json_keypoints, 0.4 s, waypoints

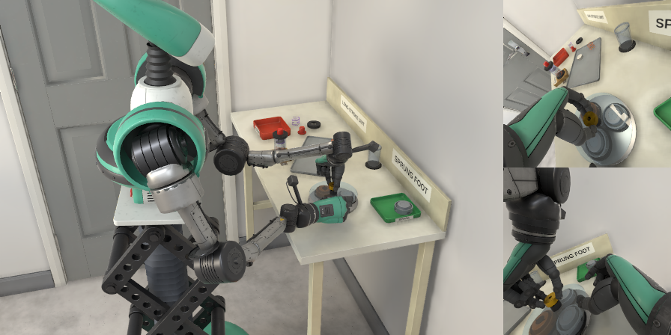R 499 113 69, 42 81 -41, 90 -34 26, 21, tips 15 22 124, 15 72 125, 6 43 74, -10 40 66, -21 39 60. L 496 203 69, 0 0 -100, 11 -99 1, 24, tips 15 -26 124, 24 -66 125, 7 -66 125, -10 -43 56, -22 -42 51. Base. Camera 165 -1260 1020, 4 86 -51, 100 -7 -3
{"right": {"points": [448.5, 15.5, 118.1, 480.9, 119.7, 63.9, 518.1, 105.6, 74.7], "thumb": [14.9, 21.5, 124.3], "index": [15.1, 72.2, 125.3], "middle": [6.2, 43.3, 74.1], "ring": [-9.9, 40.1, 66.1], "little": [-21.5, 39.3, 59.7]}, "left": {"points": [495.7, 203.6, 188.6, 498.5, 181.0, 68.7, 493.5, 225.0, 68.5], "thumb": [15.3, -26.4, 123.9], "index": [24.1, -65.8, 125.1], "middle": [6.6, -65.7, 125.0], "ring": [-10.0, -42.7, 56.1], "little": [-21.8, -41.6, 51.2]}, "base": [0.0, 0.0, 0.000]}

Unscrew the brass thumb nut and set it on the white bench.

{"right": {"points": [449.1, 15.5, 117.7, 481.3, 119.7, 63.5, 518.9, 105.5, 74.4], "thumb": [15.0, 21.4, 124.3], "index": [14.8, 71.9, 125.5], "middle": [6.1, 43.3, 74.2], "ring": [-9.9, 40.1, 66.2], "little": [-21.1, 39.5, 59.6]}, "left": {"points": [496.2, 203.8, 187.6, 496.9, 178.4, 67.7, 494.7, 227.9, 67.5], "thumb": [15.2, -23.4, 123.9], "index": [24.2, -69.2, 125.3], "middle": [6.5, -69.0, 125.0], "ring": [-9.9, -42.3, 56.1], "little": [-21.1, -40.6, 51.8]}, "base": [0.2, 0.0, 0.000]}
